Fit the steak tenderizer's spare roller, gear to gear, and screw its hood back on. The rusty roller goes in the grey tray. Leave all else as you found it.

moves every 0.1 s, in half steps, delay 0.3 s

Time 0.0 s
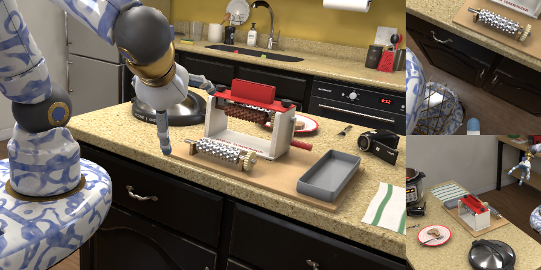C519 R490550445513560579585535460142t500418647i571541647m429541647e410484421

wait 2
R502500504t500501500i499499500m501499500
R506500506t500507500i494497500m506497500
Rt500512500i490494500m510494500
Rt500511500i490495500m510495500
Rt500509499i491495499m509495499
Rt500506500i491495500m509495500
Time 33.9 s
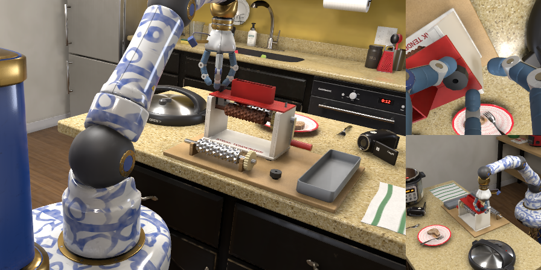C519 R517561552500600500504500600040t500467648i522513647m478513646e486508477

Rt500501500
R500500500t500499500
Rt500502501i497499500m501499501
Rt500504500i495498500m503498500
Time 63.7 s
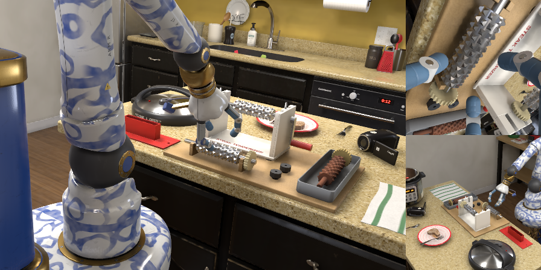C519 R515582496530584545545446571060t500462646i533518647m467519647e458486410

hold
hold
R509516508502500501500t500497500i503502500m497502500
R517534518
R517538521
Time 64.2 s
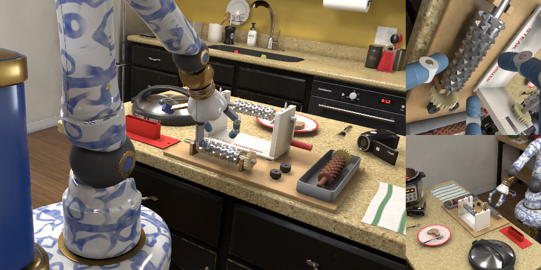C519 R515582496529584545545446571060t500462646i533518647m467519647e458486410

R512530515
R508522510
R506518509
hold
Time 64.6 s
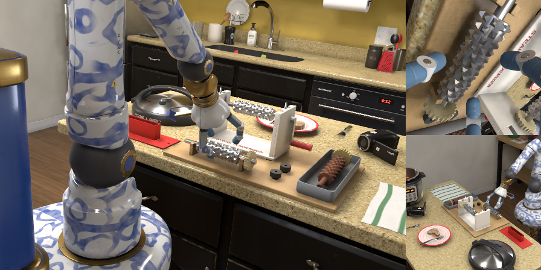C519 R518588500529584546545446571066t500459646i535520647m465520647e463485419

R502502501
hold
hold
Rt500510500i491495500m509495500
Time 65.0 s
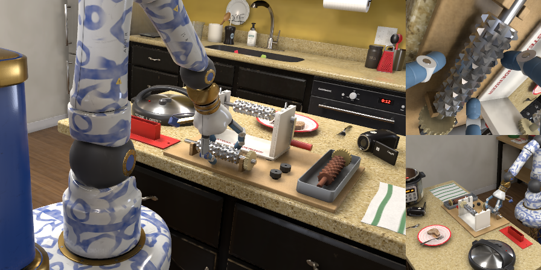C519 R519591501529584546545446571066t500459646i536520647m464520647e465485422

Rt500518502i486493501m514492501
Rt500518501i486492500m514492500
Rt500519499i487492499m514492499
Rt500523496i486488497m514489497
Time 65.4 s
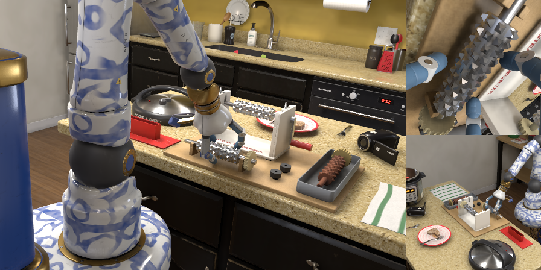C519 R519591501529584546545445571052t500467647i530518647m470517647e465485422

Rt500524495i488487497m512487497
Ri490486497m509486497
Ri492486497m507486497
Ri493486497m506486497
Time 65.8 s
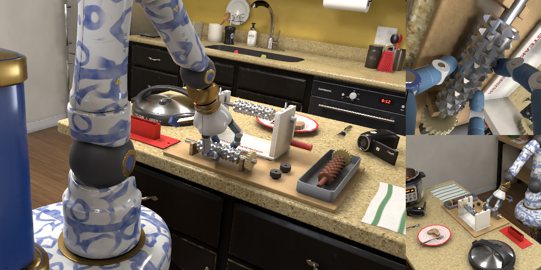C519 R519591501529584546545446571042t500472651i523519649m477519649e465485422

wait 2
R501480503
R500456500
R503430499504500498500
R503410502505500496500
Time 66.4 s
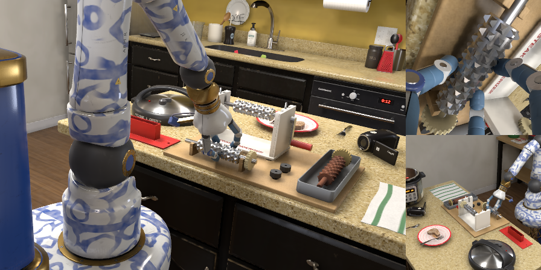C519 R519590501529584546545446571042t500471652i523518650m477517650e464485421

R510400514508500496500
R517400525509500494500
R529410543509500494500
R538422559509500494500
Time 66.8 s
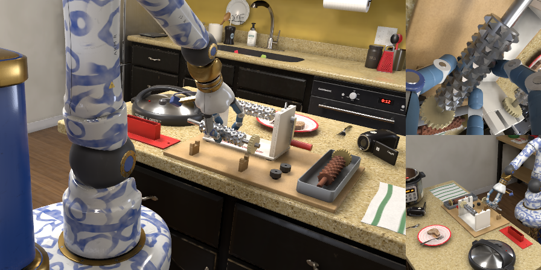C519 R520572502530582549544443569041t500471652i522518650m478516650e459486411

R546440572511500495500
R550456576512500493500
R546480572510500492500
R537504560506500494500
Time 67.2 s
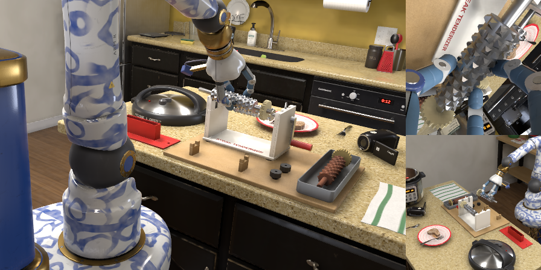C519 R528556514533578554542437565041t500471652i522518650m478516650e461485416

R524520540505500496500
R514528519
R504518505
R500506500
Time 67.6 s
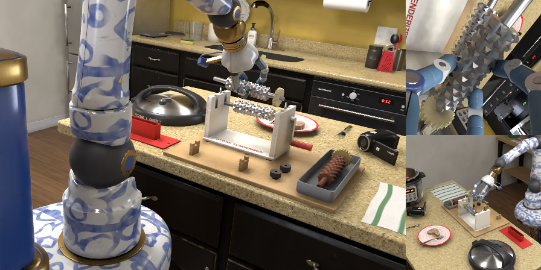C519 R536556527536574557540433562041t500471652i522518650m478516650e467485429

hold
hold
hold
R496500499496502492500
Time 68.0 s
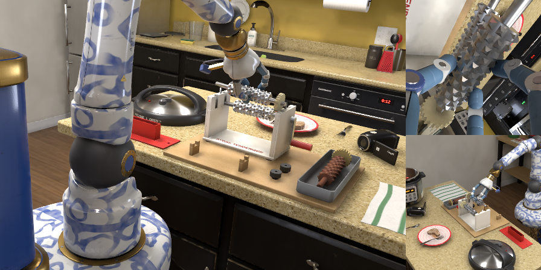C519 R536558528536573558540432562041t500471652i522518650m478516650e468485430

R493502503492502487500
R493504503495502489500
R497508501
R499508497
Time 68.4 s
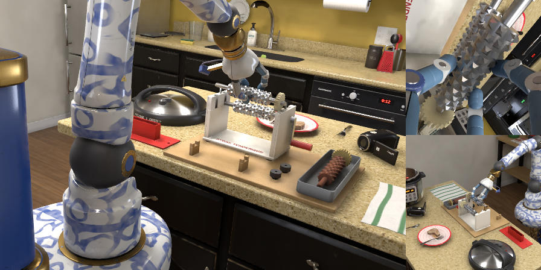C519 R536559528540573555537432563041t500471652i522518650m478516650e467485430

R501510498
R500510500
R500508500
R498508499
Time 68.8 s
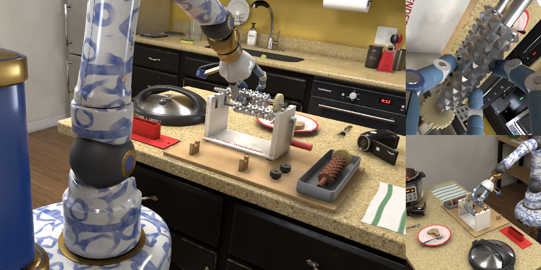C519 R536561528542573554536432563041t500471652i522518650m478516650e467485431

R499510497
R499510497
R500508500
R500508500
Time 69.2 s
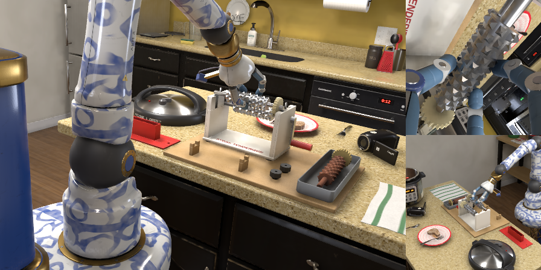C519 R536564528542573554536432564041t500471652i522518650m478516650e468486432

R500508500
R499508497
R498510499
R498510499
